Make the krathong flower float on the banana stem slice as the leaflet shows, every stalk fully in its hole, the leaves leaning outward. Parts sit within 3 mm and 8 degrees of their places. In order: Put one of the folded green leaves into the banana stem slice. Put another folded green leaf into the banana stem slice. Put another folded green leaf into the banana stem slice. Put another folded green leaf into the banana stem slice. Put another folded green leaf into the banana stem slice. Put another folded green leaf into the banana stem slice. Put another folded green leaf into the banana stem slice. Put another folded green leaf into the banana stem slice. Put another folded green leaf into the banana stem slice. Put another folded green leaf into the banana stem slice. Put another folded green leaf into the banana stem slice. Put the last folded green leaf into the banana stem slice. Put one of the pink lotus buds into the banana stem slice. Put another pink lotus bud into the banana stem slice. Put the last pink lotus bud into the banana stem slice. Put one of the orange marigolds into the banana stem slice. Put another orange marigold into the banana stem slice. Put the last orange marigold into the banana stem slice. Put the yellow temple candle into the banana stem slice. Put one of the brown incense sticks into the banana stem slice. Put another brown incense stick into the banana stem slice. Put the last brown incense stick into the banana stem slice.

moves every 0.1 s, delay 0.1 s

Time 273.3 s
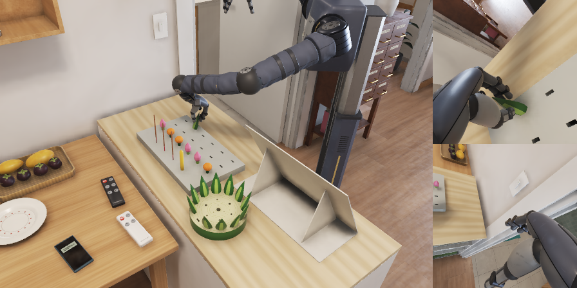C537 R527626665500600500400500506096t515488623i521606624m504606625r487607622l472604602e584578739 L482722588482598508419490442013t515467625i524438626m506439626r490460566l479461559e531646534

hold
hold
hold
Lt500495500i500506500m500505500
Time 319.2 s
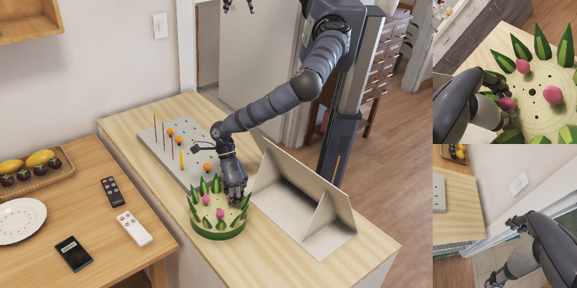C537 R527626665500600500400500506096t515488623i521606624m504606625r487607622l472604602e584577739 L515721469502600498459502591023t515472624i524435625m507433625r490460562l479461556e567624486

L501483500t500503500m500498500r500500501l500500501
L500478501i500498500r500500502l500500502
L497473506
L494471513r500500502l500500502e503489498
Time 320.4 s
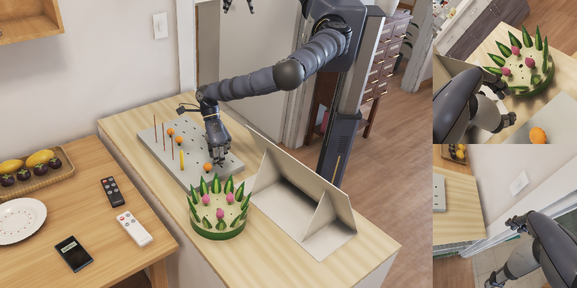C537 R527627665500600500400500506096t515488623i521606624m504606625r487607622l472604602e584578739 L499705504501600499459501591030t515475624i524430625m507430625r490460566l478461559e550621497

L490520522e483512517
L495522512e488511513
L499515504
hold
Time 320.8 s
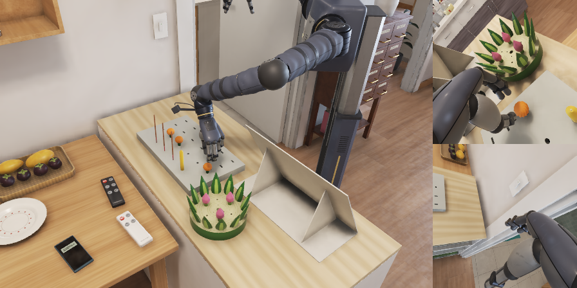C537 R527627665500600500400500506096t515488623i521606624m504606625r487607622l472604602e584578739 L496713513500600500459500591030t515475624i524430625m507430625r490460566l478461559e544625503

hold
hold
L499505499t500504500i500496500m500497500
L498512499
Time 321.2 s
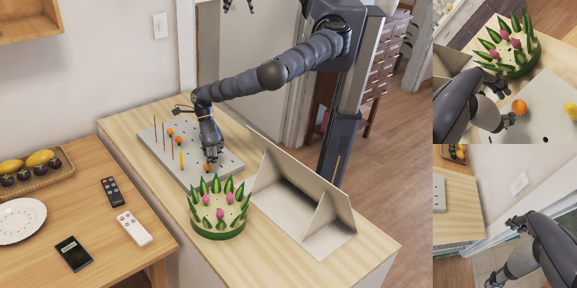C537 R527626665500600500400500506096t515488623i521606624m504606625r487607622l472604602e584577739 L496714513500600500459500591030t515476624i524430625m507430625r490460566l478461559e544625503

L498516499i500497500m500497500
L499516499
L500514500
L501512500
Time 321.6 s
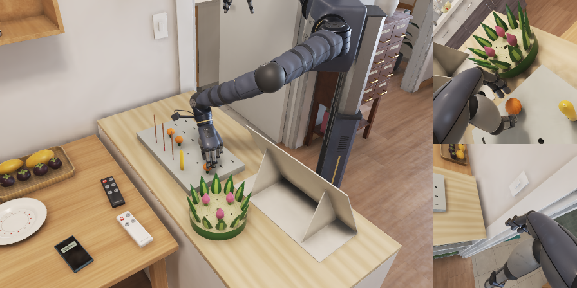C537 R527626665500600500400500506096t515488623i521606624m504606625r487607622l472604602e584578739 L495720512500600500459500591037t514479624i524427625m507427625r490460566l478461559e543629505

L501508500
L500505500
L500503501
hold
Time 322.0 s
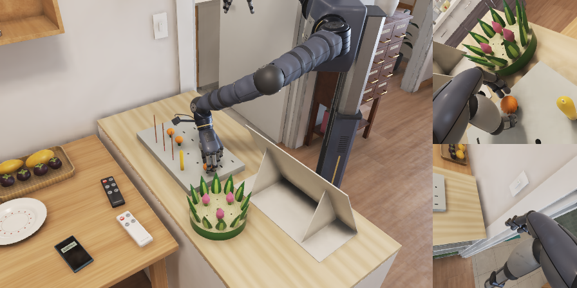C537 R527626665500600500400500506096t515488623i521606624m504606625r487607622l472604602e584577739 L495723512500600500459500591037t514479624i524427625m507427625r490460566l478461559e543630505

L500500500
hold
Lt501495500i500504500m500505500
Lt501494500i500505500
L500500500500499500500i500505500m500505500
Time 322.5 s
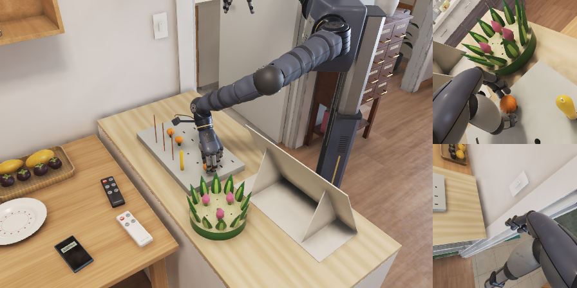C537 R527626665500600500400500506096t515488623i521606624m504606625r487607622l472604602e584578739 L495724512500600500459500591031t515476624i524430625m507430625r490460566l478461559e543630505

Lt500495500i500505500m500506500
L500499500t500501500i500505500m500501500
L500497500t500497499i500501499m500502499
L500495500t500495499r500500498l501500499
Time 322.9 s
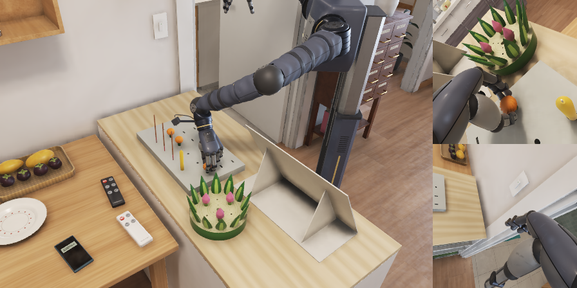C537 R527626665500600500400500506096t515488623i521606624m504606625r487607622l472604602e584578739 L495723512500600500458500591028t515476625i524433626m507432626r490460566l478461559e543630505

L500493500t501493499i500501500m500503499r500500497l501500498
L500490500
L501486500t500495499r500499498l500499498
L501482499i499503499r500499498
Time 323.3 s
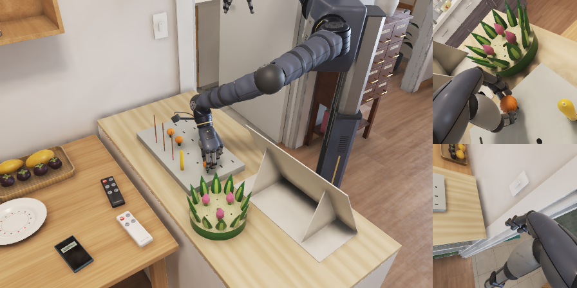C537 R527626665500600500400500506096t515488623i521606624m504606625r487607622l472604602e584577739 L495719512500600500458500591027t515474625i524432626m507432626r490460563l479461557e543628504

L500475496e506483492
L500469490
L500469476
L501473462499500501500
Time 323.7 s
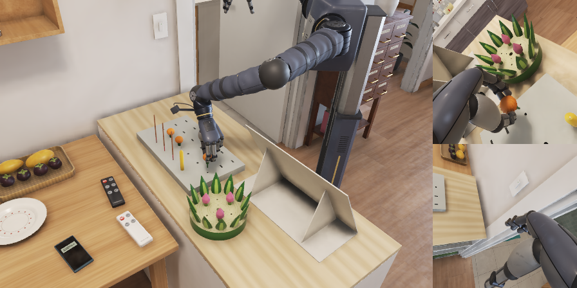C537 R527627665500600500400500506096t515488623i521606624m504606625r487607622l472604602e584577739 L495707507500600500458500591027t515475625i524433625m507432626r490459562l479460556e547622499

L501478450
L502482443499500501500
L502485440499500501500e521492483
L501487440499500501500e518493487
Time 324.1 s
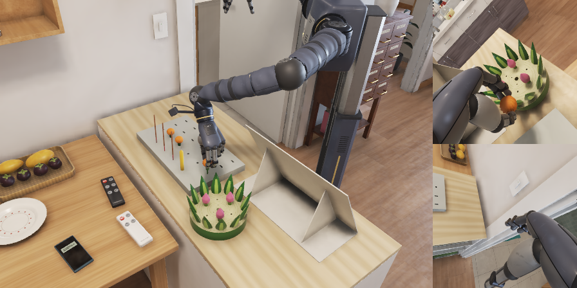C537 R527626665500600500400500506096t515488623i521606624m504606625r487607622l472604602e584577739 L496699484498600499458500591027t515475625i524433625m507432626r490459562l479460556e557618491

L501489441498500501500e515497490
L502495443498500501500e511500493
L502509452
L501522465499500501500
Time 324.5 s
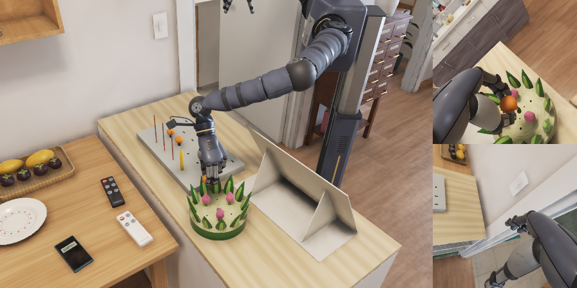C537 R527626665500600500400500506096t515488623i521606624m504606625r487607622l472604602e584577739 L497698460497600498458501591027t515475625i524433625m507432626r490459562l479460556e561618488

L499530482
L499532496
L500528501
L500521502
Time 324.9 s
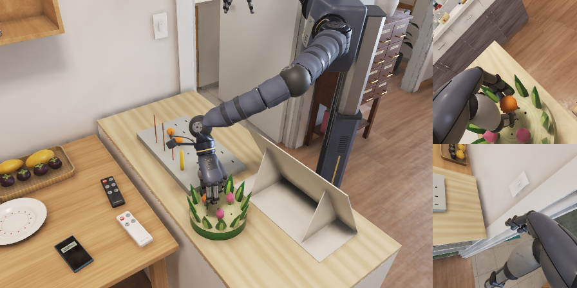C537 R527626665500600500400500506096t515488623i521606624m504606625r487607622l472604602e584577739 L496710455497600497459501591027t515475625i524433625m507432626r490459562l479460556e558624491

L501512501
hold
L500500500
hold
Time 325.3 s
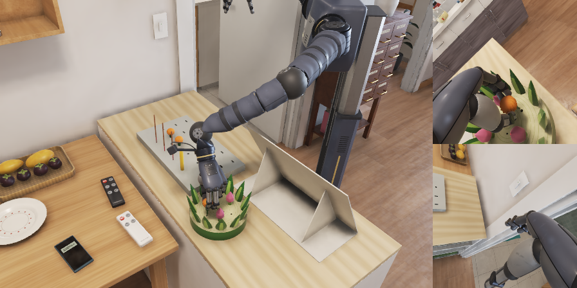C537 R527626665500600500400500506096t515488623i521606624m504606625r487607622l472604602e584577739 L497713456496600497458501591027t515475625i524433625m507432626r490459562l479460556e557626492

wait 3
L499499500
hold
L500500501
hold
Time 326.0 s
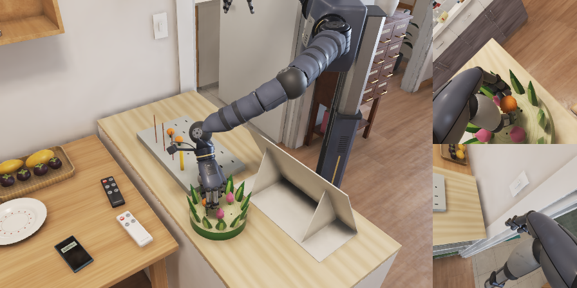C537 R527626665500600500400500506096t515488623i521606624m504606625r487607622l472604602e584577739 L496713456496600497458501591027t515475625i524433625m507432626r490459562l479460556e557626492

hold
L499502500502500499500
L498505500504500498500
L499505500504500498500
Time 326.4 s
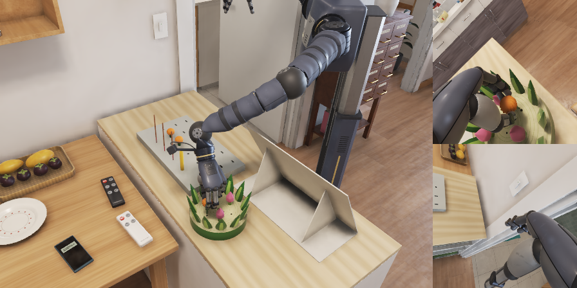C537 R527626665500600500400500506096t515488623i521606624m504606625r487607622l472604602e584577739 L496714456497600499459500591027t515475625i524433625m507432626r490459562l479460556e556627493

L500504499
L501502500
L501502500
L501502499
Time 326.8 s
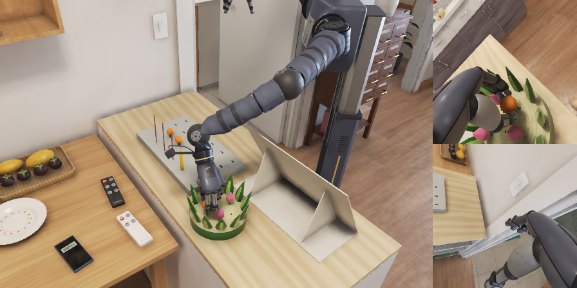C537 R527626665500600500400500506096t515488623i521606624m504606625r487607622l472604602e584577739 L496715456499600502458498591027t515475625i524433625m507432626r490459562l479460556e555628493

L501503500
L501504500
L500504500
hold
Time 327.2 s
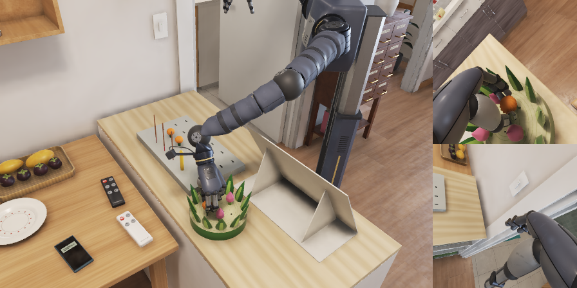C537 R527626665500600500400500506096t515488623i521606624m504606625r487607622l472604602e584577739 L496717456499600501458498591027t515475625i524433625m507432626r490459562l479460556e555628493

hold
hold
L500504500
L500509500
L500511500
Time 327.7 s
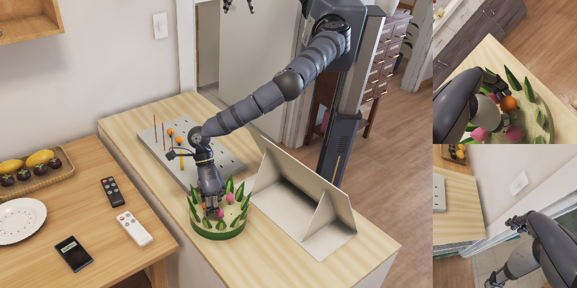C537 R527626665500600500400500506096t515488623i521606624m504606625r487607622l472604602e584577739 L496718456499600501459498591027t515475625i524433625m507432626r490459562l479460556e554630494

L500510501
L500505501
hold
hold
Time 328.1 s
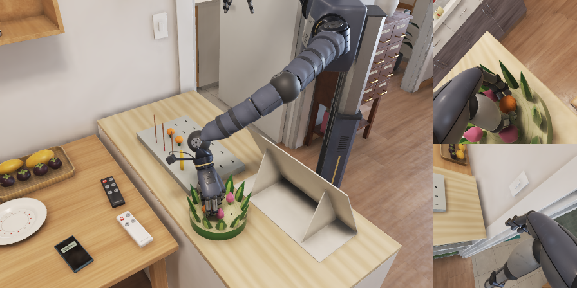C537 R527626665500600500400500506096t515488623i521606624m504606625r487607622l472604602e584577739 L496721456499600501458498591027t515475624i524433625m507432625r490459562l479460556e554631495

hold
Lt501496500i500501500m500502500
L500500500t500499500m500501500
L500499500t500501500i500499500m500499500
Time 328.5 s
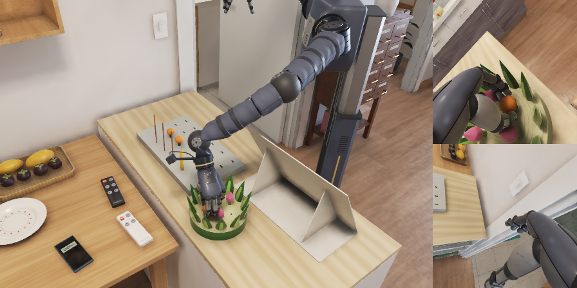C537 R527626665500600500400500506096t515488623i521606624m504606625r487607622l472604602e584577739 L496721456499600501458498591027t515475625i524433625m507432626r490459562l479460556e554631495

L500497500t500502500i500498500m500498500
L500492500t500503500i500496500m500496500e501492498
L500486500t500504500i500495500m500496500
L500480503m500496500r500500502l500500501
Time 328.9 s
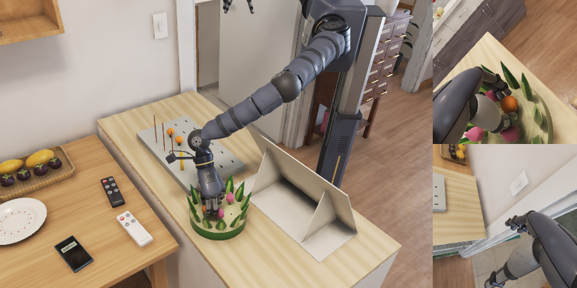C537 R527626665500600500400500506096t515488623i521606624m504606625r487607622l472604602e584577739 L496719456499600501458498591033t515477625i524430625m507429626r490459562l479460556e554628494

L500476508500501500500l500500502
L498476522500503500500r500501503l500501503
L496479537500505500500r500500502
L495484550500508500500e503487497
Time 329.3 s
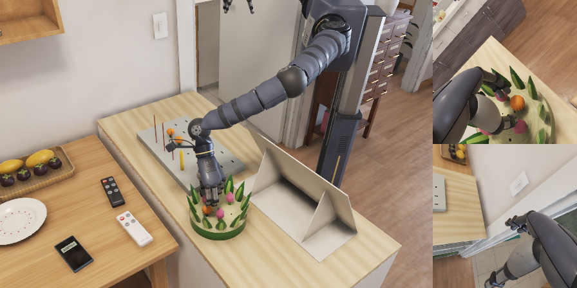C537 R527626665500600500400500506096t515488623i521606624m504606625r487607622l472604602e584577739 L496709462498600501461498592038t515480625i524427625m507426626r491460565l479460559e558623491

L494490559500510500500r500500501e496488502
L493494565500512499500
L491496567500513499500
L488496567500513499500
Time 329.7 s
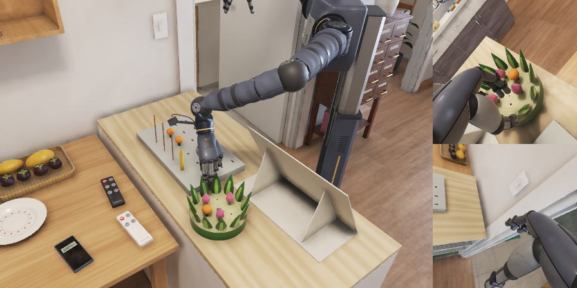C537 R527626665500600500400500506096t515488623i521606624m504606625r487607622l472604602e584577739 L493705488499600501476499597038t515480625i524427625m507426626r491460566l479461559e555619493

L486497566500513499500e476498520
L482497565500513500500e473498525
L478496564500513500500e469499531
L474496562500514500500e469499536
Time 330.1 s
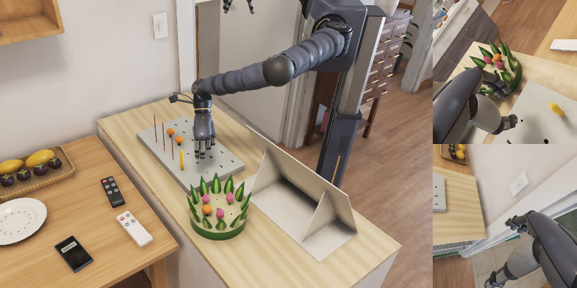C537 R527626665500600500400500506096t515488623i521606624m504606625r487607622l472604602e584577739 L486703516499600501496499600038t515480625i524427625m507426626r491460566l479461559e543619504

L470496560500514500500
L468498558500513500500
L469503554500511500500
L472508546500509500500
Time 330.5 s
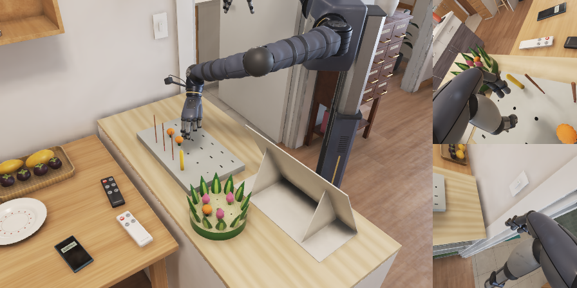C537 R527627665500600500400500506096t515488623i521606624m504606625r487607622l472604602e584577739 L473703542500600500515500599038t515480625i524427625m507426626r491460566l479461559e531621522

L478517537500506500500e484514539
L486524522e491515528
L494526509e496516517
L499517501
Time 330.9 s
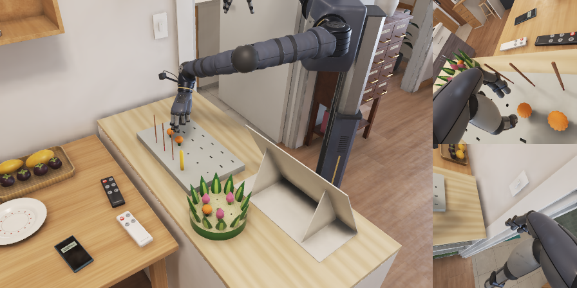C537 R527627665500600500400500506096t515488623i521606624m504606625r487607622l472604602e584577739 L465710555500600500522500598038t515480625i524427625m507426626r491460566l479461559e526628534

hold
hold
L500500500
hold
